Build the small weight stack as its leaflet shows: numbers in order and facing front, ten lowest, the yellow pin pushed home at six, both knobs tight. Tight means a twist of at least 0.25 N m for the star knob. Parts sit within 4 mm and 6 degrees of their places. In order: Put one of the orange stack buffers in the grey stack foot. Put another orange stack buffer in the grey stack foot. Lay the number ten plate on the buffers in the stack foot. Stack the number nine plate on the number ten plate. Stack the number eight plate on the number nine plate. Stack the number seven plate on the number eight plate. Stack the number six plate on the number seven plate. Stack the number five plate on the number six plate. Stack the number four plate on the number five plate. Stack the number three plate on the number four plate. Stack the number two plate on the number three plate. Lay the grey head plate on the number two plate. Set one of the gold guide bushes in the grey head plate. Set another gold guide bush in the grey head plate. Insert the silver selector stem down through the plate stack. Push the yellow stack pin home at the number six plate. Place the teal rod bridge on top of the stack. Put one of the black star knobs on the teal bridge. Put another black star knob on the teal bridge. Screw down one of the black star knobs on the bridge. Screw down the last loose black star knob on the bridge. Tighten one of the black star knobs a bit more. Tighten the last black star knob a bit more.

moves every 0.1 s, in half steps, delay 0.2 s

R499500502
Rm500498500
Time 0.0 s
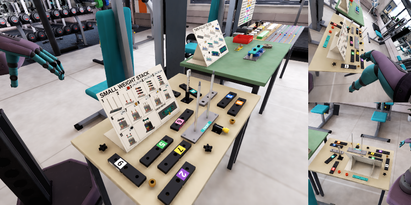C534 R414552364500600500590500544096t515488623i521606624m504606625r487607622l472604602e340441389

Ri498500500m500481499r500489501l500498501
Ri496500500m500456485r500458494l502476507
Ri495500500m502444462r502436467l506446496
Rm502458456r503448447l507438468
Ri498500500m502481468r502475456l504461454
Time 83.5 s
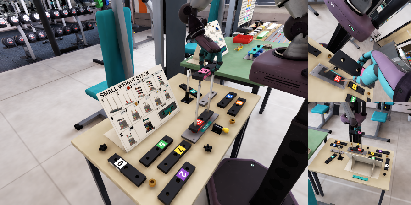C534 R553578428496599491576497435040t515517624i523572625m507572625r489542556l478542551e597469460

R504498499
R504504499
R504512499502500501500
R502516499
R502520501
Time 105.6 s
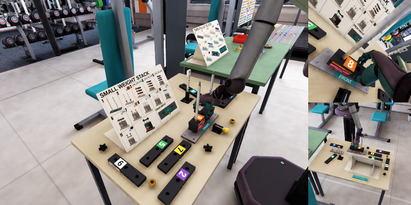C534 R553640428502600508424496565042t516518625i524575626m507575626r490543556l478542551e606509427

Rt500490500i500510500m500510500r500498504l501498503
Rt500492500i499506500m500506500r500499504l500499503
Rt500497500i499502500m499502500r500498507l501498505
Rr500500504l500499503
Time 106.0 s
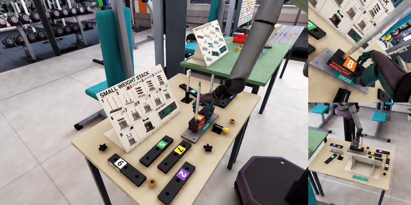C534 R553640428502600508424496565059t515510625i524584626m507584626r490542559l478541553e606509427

Rt500503500r500500504l500500502
Rr500500502l501499503
Rr500500502
Rr500500502l501499503
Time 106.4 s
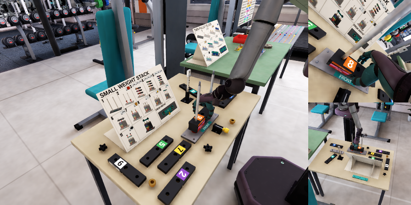C534 R553640428502600508424496565056t516511625i524582626m506582626r490541564l478540557e606509427

Rr500500502
Rr500499501
R502494499
R502486499
R504466499
R504440501
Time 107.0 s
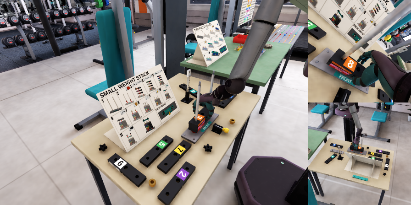C534 R553640428502600508424496565056t516512625i524582626m506582626r490540566l479539559e606509427

R502410501
R502380501
R502358501
R504342501
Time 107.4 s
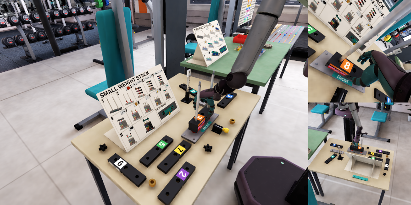C534 R553630428502600508424496565056t516512625i524582626m506582626r490540566l479539559e611498428

R504336499
R504334499
R502340499
R502354501
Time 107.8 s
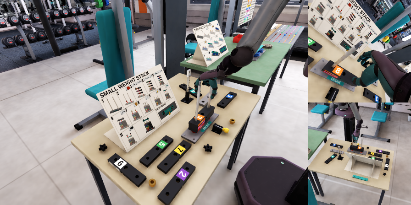C534 R553603428501600508424496565056t516512625i524582626m506582626r490540566l479539559e625480432

R502380499
R502412499
R502446499
R502472501
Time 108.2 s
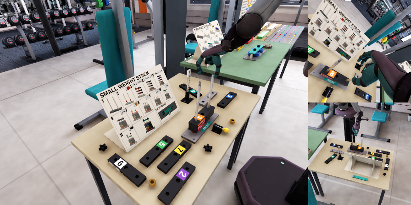C534 R553580428502600508424496565056t516512625i524582626m506582626r490540566l479539559e637469434

hold
hold
hold
B501501500
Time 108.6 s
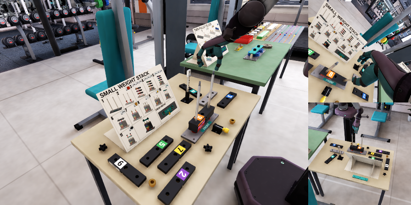C534 R553575428502600508424496565056t516512625i524582626m506582626r490540566l479539559e639468435

B503507500
B507517500
B513529501
B518539501
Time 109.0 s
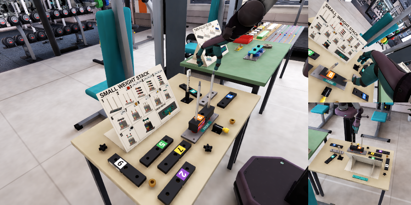C534 R551575427502600508424496565056t516512625i524582626m506582626r490540566l479539559e635468434

B521548501
B524554501
B526558501
B526558501
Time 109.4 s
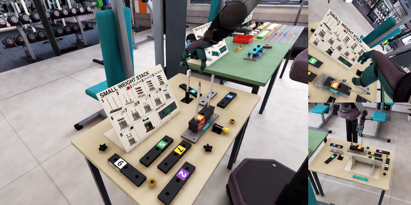C534 R530575421502600508424496565056t516512625i524582626m506582626r490540566l479539559e615468428

R504498501 B524556501
B522551501
B520544501
B516534501
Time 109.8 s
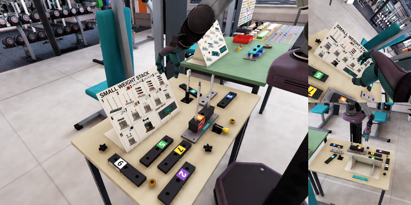C534 R507575414502600508424496565056t516512625i524582626m506582626r490540566l479539559e595468422

B511523500
B505511500
hold
hold
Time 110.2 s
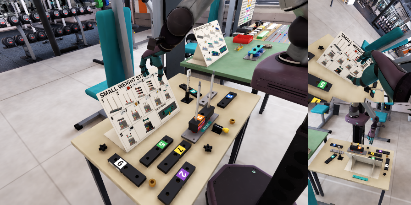C534 R493575410502600508424496564056t516512625i524582626m506582626r490540566l479539559e579468417

hold
hold
hold
hold
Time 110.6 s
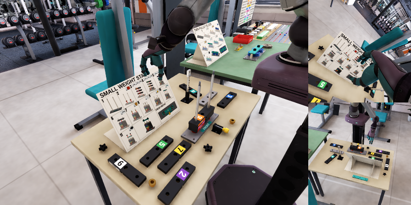C534 R493575410502600508424496564056t516512625i524582626m506582626r490540566l479539559e579468417

hold
R508510494t499497500i500502500m500502500
R510524486i500503500m500503500
R518552474
R525576463502502499500
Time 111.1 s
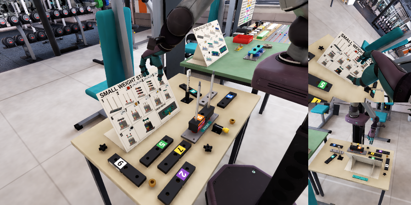C534 R494576409502600508424496564058t515511625i524583626m506583626r490540566l479539559e578468417

R535602452t500499500
R539618444502502499500
R544626440
R545630438502502499500
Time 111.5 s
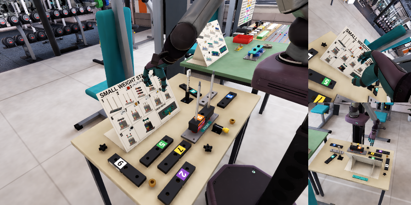C534 R497587404503600509424496565061t515509625i524585626m506585626r490540566l479539559e572472414

R545630438
R543632437502502499500
R543630437e441596429
R542628439501502498500e448602427
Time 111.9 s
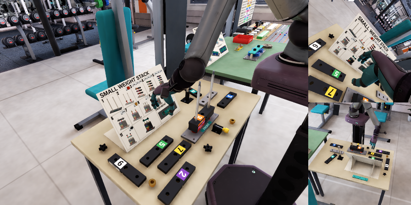C534 R504612393504599510425496566062t515508625i524585626m506585626r490540566l479539559e557488403

R541618443
R535604452502502499500
R527580462
R520556474
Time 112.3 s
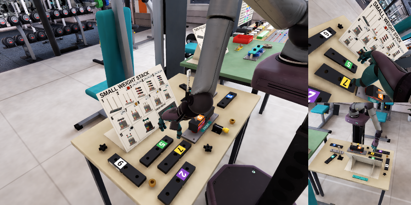C534 R511633383505599511425497566062t515508625i524585626m506585626r490540566l479539559e550504392

R512528487
hold
R502502499
hold
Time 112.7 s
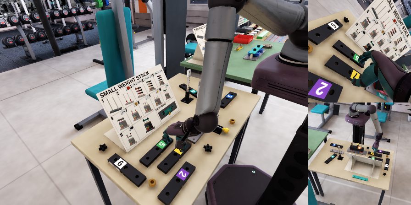C534 R514643378505599512426496567062t515508625i524585626m506585626r490540566l479539559e548511388

hold
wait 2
R502508499t500503500i500499500m500498500
R502520499t501516499i499493500m500492499r500500498l500501498
R502540499t500505500i500497500m500497500r499500500l500501500
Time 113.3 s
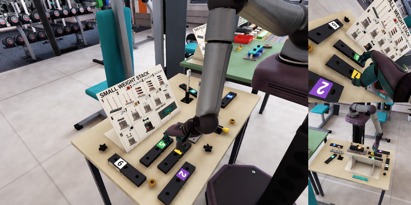C534 R514643378505599511426496567061t515509625i524585626m506585626r490540566l479539559e548512388

R504554501t501518497i499490499m500490498r500500498l500500498
R504558501t500494500i500501500m500502500r500500501l500500501
R502552501
R502536501
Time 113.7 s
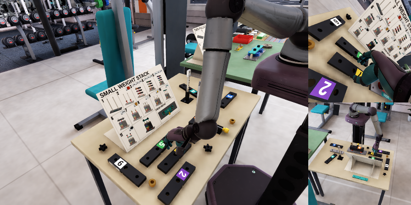C534 R514650378506599512426496567040t516522624i523578625m506577625r490540565l479539558e546516386

R502522499
R502510499
hold
hold
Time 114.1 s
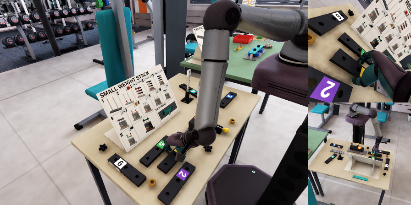C534 R514656378505599512426496567054t515513624i523581626m506582625r490540566l479539559e545524385

hold
Rt500506500i500495500m500495500
hold
Ri500495500
Rt500504500i500494500m500495500
